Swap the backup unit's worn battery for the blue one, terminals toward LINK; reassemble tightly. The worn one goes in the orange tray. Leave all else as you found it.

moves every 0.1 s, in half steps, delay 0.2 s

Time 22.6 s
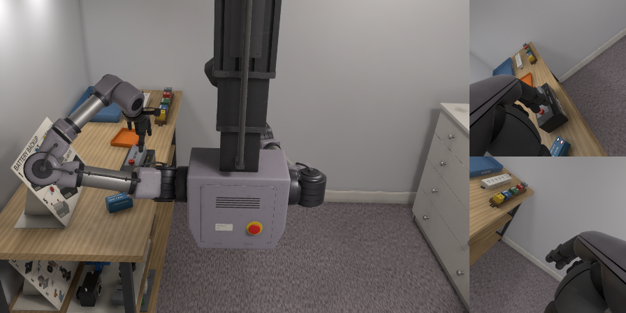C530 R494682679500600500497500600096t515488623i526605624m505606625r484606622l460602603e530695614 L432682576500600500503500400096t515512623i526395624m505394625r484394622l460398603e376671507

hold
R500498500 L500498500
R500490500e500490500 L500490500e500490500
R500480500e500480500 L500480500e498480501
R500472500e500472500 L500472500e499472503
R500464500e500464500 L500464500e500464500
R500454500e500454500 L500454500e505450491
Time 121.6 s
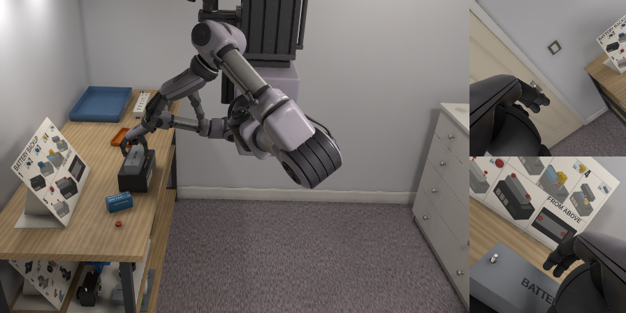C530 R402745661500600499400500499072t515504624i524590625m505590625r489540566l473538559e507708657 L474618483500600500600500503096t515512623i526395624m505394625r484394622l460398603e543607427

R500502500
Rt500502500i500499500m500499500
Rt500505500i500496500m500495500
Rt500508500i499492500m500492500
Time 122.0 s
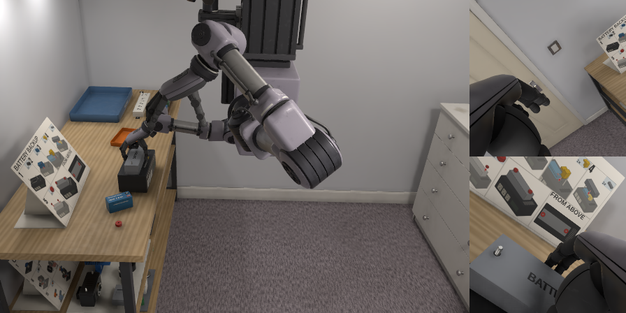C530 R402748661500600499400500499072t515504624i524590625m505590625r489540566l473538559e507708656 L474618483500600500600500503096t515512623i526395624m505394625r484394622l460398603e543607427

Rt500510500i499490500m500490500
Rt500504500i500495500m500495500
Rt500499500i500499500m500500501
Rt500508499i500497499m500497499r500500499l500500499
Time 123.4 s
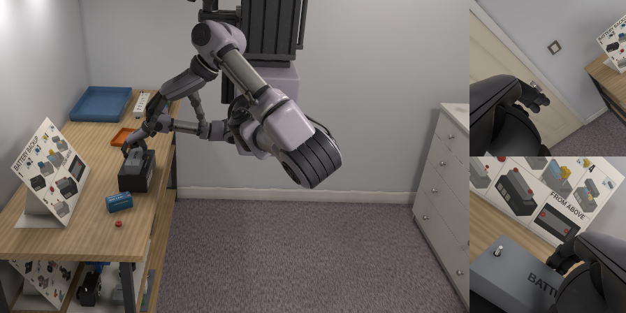C530 R402748661500600499400500499052t515513624i524580625m505581625r489540559l473538554e507708656 L474618483500600500600500503096t515512623i526395624m505394625r484394622l460398603e543607427

R500440500t503529494r500501499l500501498
R498438501
R496436502t503528495i499486499m500486497r500501499
R476442505500500500500
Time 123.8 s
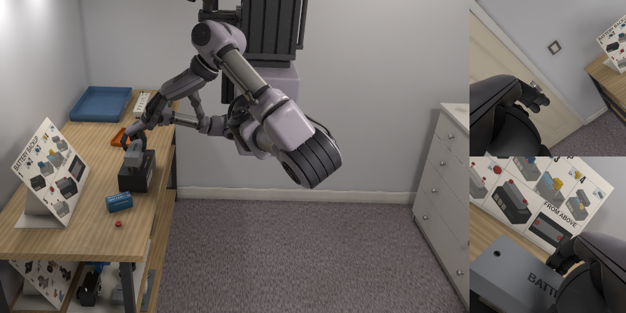C530 R402737661500600500400500499052t515513624i524580625m505580625r488541557l472539552e506706660 L474618483500600500600500503096t515512623i526395624m505394625r484394622l460398603e543607427

R445454510t503527495m500487497r500501499l500501500
R413488512t503526495i499487498
R390526516t502525495
R390558514m500488497
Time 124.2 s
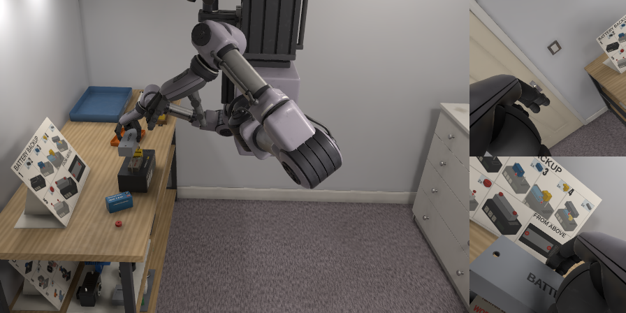C530 R395726663500600500400500499053t515513624i524580626m505580625r488543556l472540551e499703662 L474618483500600500600500503096t515512623i526395624m505394625r484394622l460398603e543607427

R397572515
R424582511
R451592507
R475602503
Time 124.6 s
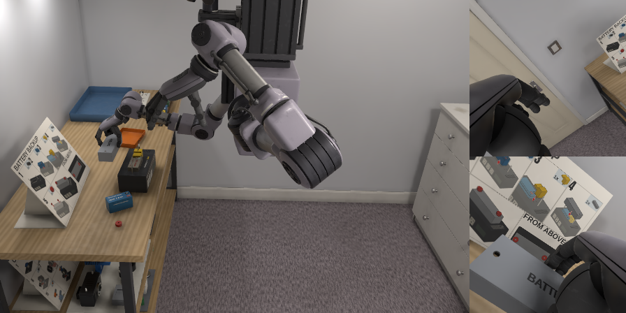C530 R373738666501600499400501499053t515513624i524580625m505580625r488543555l472540551e476702650 L474618483500600500600500503096t515512623i526395624m505394625r484394622l460398603e543607427

R492604502
R500596500
R503582501
R501560502
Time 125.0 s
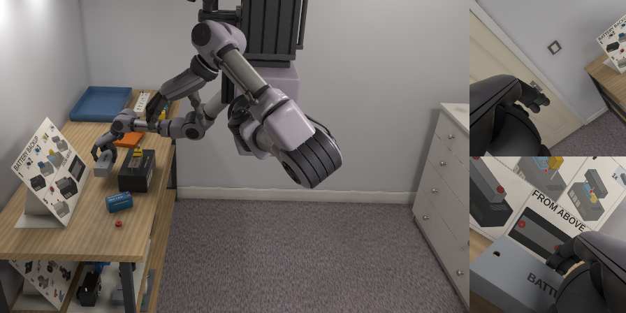C530 R368759666501600499400501499053t515513624i524580625m505580625r488543555l472540551e468699643 L474618483500600500600500503096t515512623i526395624m505394625r484394622l460398603e543607427

R501544502t502522497i499489499m500489498
R500524500t501509499i500495499m500495499
Rt500499500i500501500m500501500
hold
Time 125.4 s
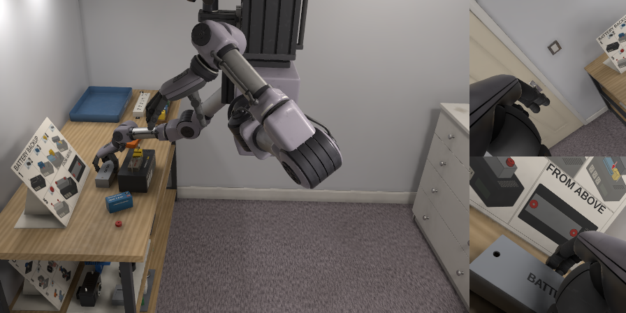C530 R368771666500600499400500499053t515513624i524580625m505580625r488543555l472540551e463696641 L474618483500600500600500503096t515512623i526395624m505394625r484394622l460398603e543607427

Ri500501500m500501500
Rt500499500i500501500m500501500
Rt500498500i500502500m500502500
Rt500494500i501506500m500506500r500499502l500499502
Rt500492500i501508500m500508500r500499505l500499504
Rt500494500r500499505l500499504
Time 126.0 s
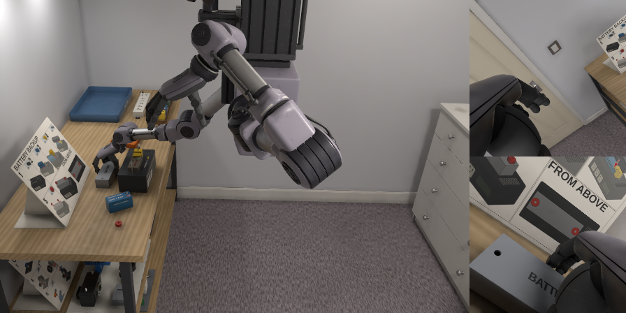C530 R368771666500600500400500499059t515510624i524584625m505584625r488543556l472540551e463696640 L474618483500600500600500503096t515512623i526395624m505394625r484394622l460398603e543607427

Ri500502500m500502500r500499505l500499504
Rr500499505l500499504
Rr500499505l500499504
Rt500501500
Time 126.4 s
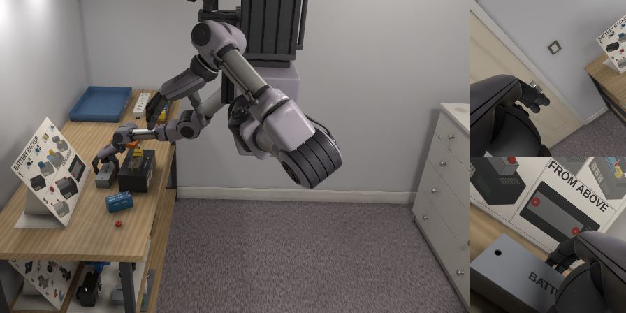C530 R368771666500600500400500499073t515503624i524590625m505590625r489541562l473539556e463696640 L474618483500600500600500503096t515512623i526395624m505394625r484394622l460398603e543607427

hold
hold
R500484500
R500470500t500502500i500498500m500498500
R500462500t500505500i500495500m500495500
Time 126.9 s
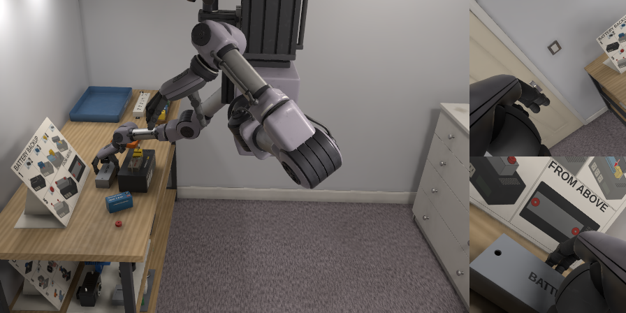C530 R368771666500600500400500499072t515503624i524590625m505590625r489540566l473538560e463696640 L474618483500600500600500503096t515512623i526395624m505394625r484394622l460398603e543607427

R500460500t500508500i499492500m500492500
R501442502t500510500i500495500m500495500
R503424503t500504500i500495500m500495500
R518406505t500503500i500495500m500495500
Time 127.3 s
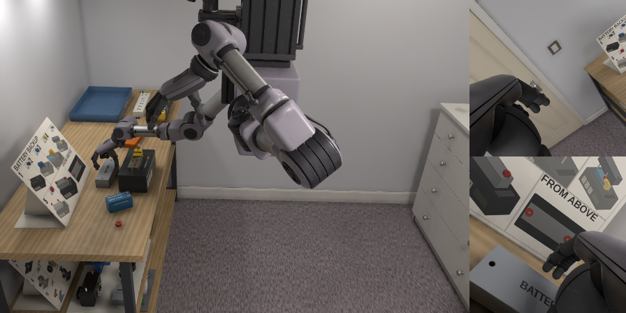C530 R368764666500600500400500499063t515508624i524585625m505585625r489540566l473538560e467698641 L474618483500600500600500503096t515512623i526395624m505394625r484394622l460398603e543607427

R539406508t500502500i500498500m500498500
R572426517t501512499i500495500m500494499r500500498l500500498
R598450525t500501500i500499500m500499500r500499500l500499500
R611470526t500506499i500495499m500496499r500499500
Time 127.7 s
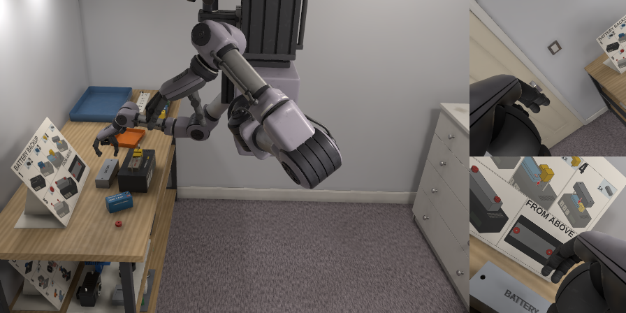C530 R372746667500600500400500500051t515514624i523580625m505580626r489540566l473538560e474701647 L474618483500600500600500503096t515512623i526395624m505394625r484394622l460398603e543607427

R611474526t500496500i500501500m500501500r500500501l500500501
R591480520t500497500
R568486515
R536492507
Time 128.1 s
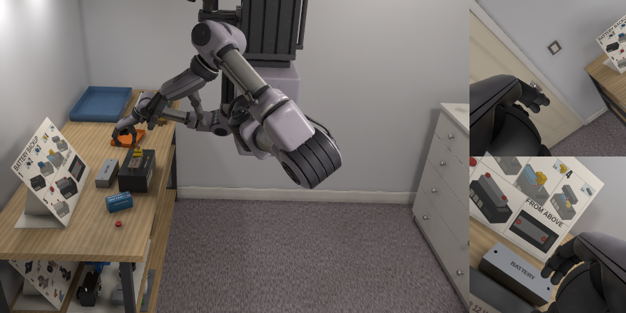C530 R393737672500600500400500500042t515519624i523576625m505576625r489540566l473537559e497702664 L474618483500600500600500503096t515512623i526395624m505394625r484394622l460398603e543607427

Rm500501500
hold
hold
R501520502
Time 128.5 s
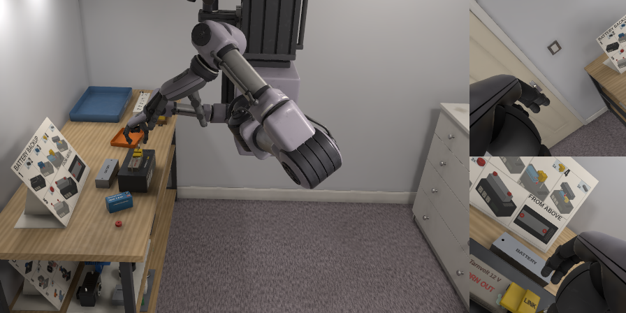C530 R402735674500600500400500499048t515516624i523578625m505578625r489540566l473538560e507697673 L474618483500600500600500503096t515512623i526395624m505394625r484394622l460398603e543607427

R500540500
R500548500
R498542501
R500538500
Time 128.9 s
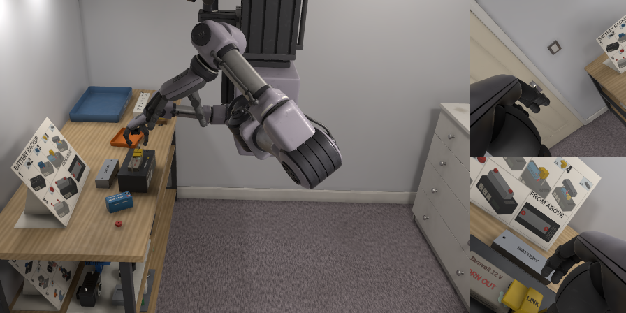C530 R402739674500600499400500499048t515516624i523578625m505578625r489540566l473538560e507699671 L474618483500600500600500503096t515512623i526395624m505394625r484394622l460398603e543607427

R500536500
R500522500
R500508500
hold
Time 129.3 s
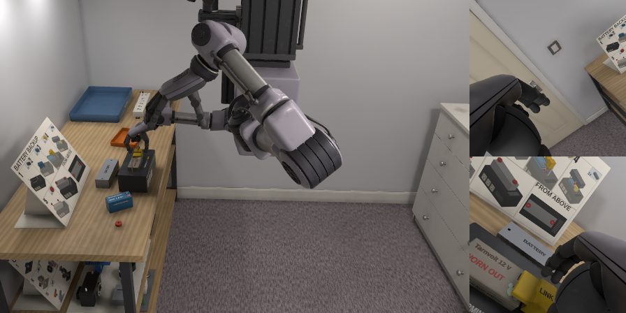C530 R402748674500600499400500499048t515516624i523578625m505578625r489540566l473538560e507702667 L474618483500600500600500503096t515512623i526395624m505394625r484394622l460398603e543607427

Rt500502500i500498500m500499500
Rt500505500i499495500m500495500
Rt500508500i499491500m500492500
Rt500510500i499490500m500490500
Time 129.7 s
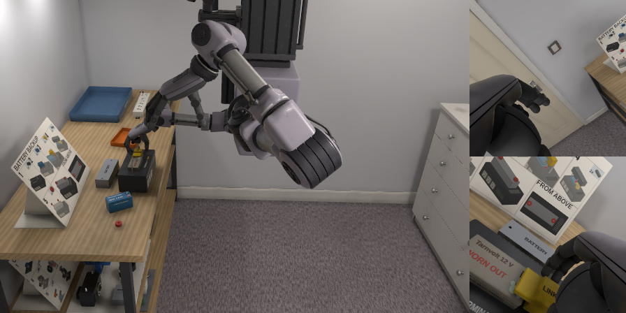C530 R402749674500600500400500499046t515517624i523577625m505578625r489540566l473538560e507702666 L474618483500600500600500503096t515512623i526395624m505394625r484394622l460398603e543607427

Rt500509500i499495500m500491500
Rt500499500i500499500m500499500
Rt501513497i499492498m500494498r500500499l500500499
Rt503529490i499484495m500487494r500500497l500500497
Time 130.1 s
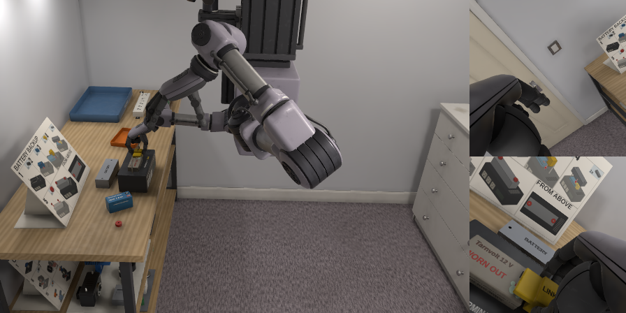C530 R402748674500600500400500499032t515523625i523570626m505570626r489540566l473538560e507702666 L474618483500600500600500503096t515512623i526395624m505394625r484394622l460398603e543607427

Rt505539483i498478493m500481492
Ri498479493r500500497l500500497
Rt505539483i498477492m500480492r500500497l500500498
Rl500500498
Rr500500497l500500498
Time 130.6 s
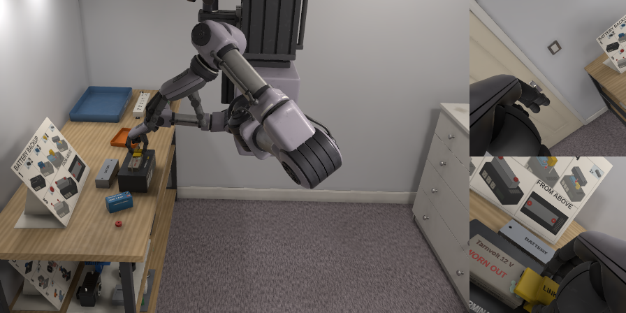C530 R402749674500600500400500499028t515526624i522569625m505569625r489540562l473538556e507702666 L474618483500600500600500503096t515512623i526395624m505394625r484394622l460398603e543607427

R500498500t505537484i498478493m500481492l500501498
R500490500t504535485i498479493r500501497l500501498
R500480500t504534486m500482493l500501498
R498472501t504533487i498480494m500483493r500501498l500501498
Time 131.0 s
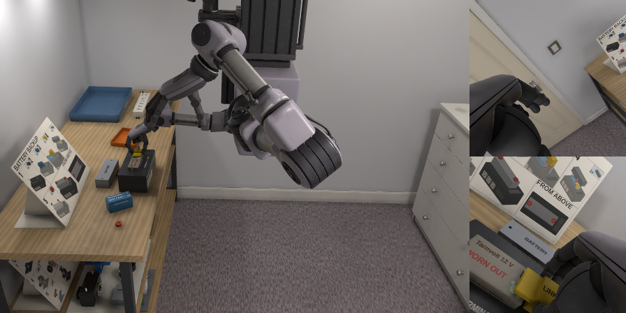C530 R402749674500600500400500499028t515526624i522569625m505569625r489540559l473538553e507702666 L474618483500600500600500503096t515512623i526395624m505394625r484394622l460398603e543607427

R498464501t504532488r500501499
R498458496502502499500t504531488i498481494m500484493r500501499l500501499
R503460488502504499500t504530489i499482495m500485494r500501499
R506446466500508500500t504529490i499483495r500501499
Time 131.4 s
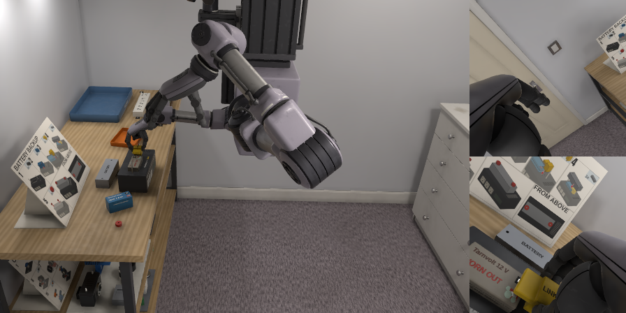C530 R402743674500600500400500499028t514526624i522568626m505569625r488542557l472539551e507701668 L474618483500600500600500503096t515512623i526395624m505394625r484394622l460398603e543607427

R511432447499514498500
R512420431500516500500
R511416424500518500500t504529490m500486495
R513414423499518498500t504530489m500485494
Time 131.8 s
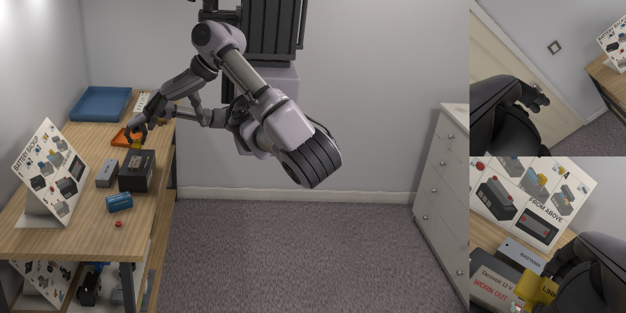C530 R404731666500600500400500507028t515525624i522568626m505569625r488543556l472540551e507701668 L474618483500600500600500503096t515512623i526395624m505394625r484394622l460398603e543607427

R511414424499518498500t504531488i499482494
R512430439499516498500t504532488i498481494m500484494
R509448454499512498500t505533487
R504472476t505534486m500483493
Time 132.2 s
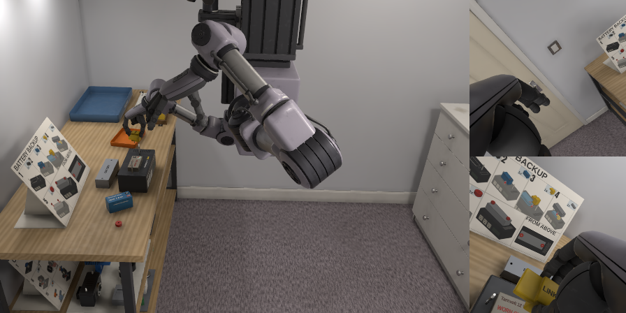C530 R406713651500600500402499520028t515525624i522568626m505569625r488543556l472540551e500709653 L474618483500600500600500503096t515512623i526395624m505394625r484394622l460398603e543607427

hold
hold
hold
hold
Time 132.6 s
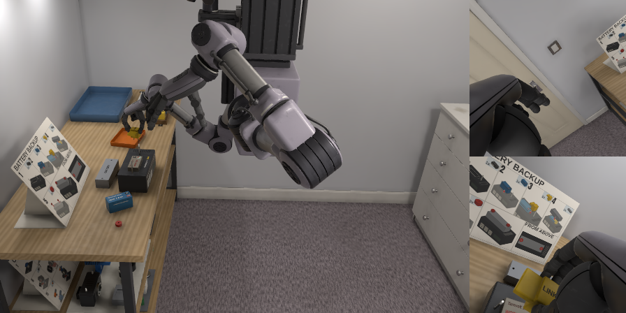C530 R407708647500600500403500523028t515526624i522568626m505568625r488543556l472540551e494711642 L474618483500600500600500503096t515512623i526395624m505394625r484394622l460398603e543607427

hold
Rt504533488m500484494 B501498498
B502494490
B504486479
Rt504531488 B506478468
B508471456
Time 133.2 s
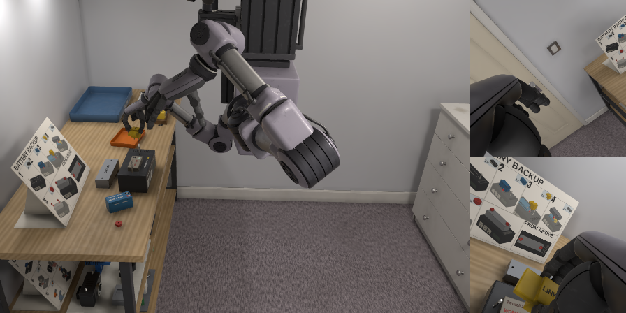C530 R408709649501600500403500524028t515525624i522568626m505568625r488543556l472540551e494711643 L473618485500600500600500502096t515512623i526395624m505394625r484394622l460398603e541607428

Rt504530489i499483495m500486495 B509464446
R500500500 B511458438
Rt504531488i499482494m500485494 B512453431
B512450425
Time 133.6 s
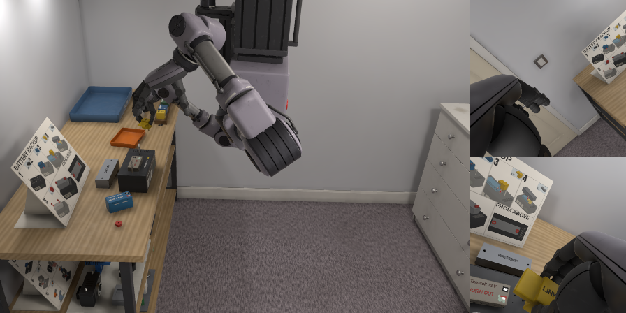C530 R414709669500600500406500533028t515525624i522568626m505568625r488543556l472540551e501711658 L463618499500600500600500492096t515512623i526395624m505394625r484394622l460398603e522607438

B512447421
B513445418
Rt504532488m500484494 B513444417
B513445417
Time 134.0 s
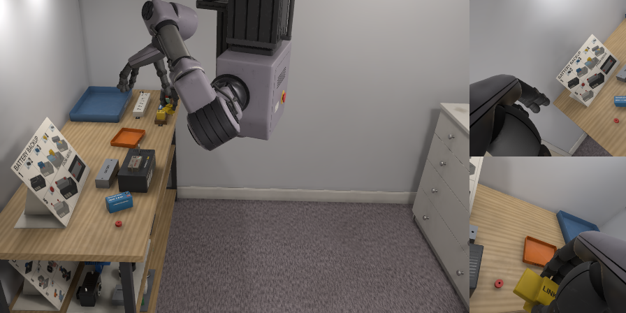C530 R437709714500600500416500554028t515525624i522568625m505568625r488543556l472540551e517711681 L445618538500600500595500469096t515512623i526395624m505394625r484394622l460398603e492607462

B512447420
B512450425
B512453431
B511458437
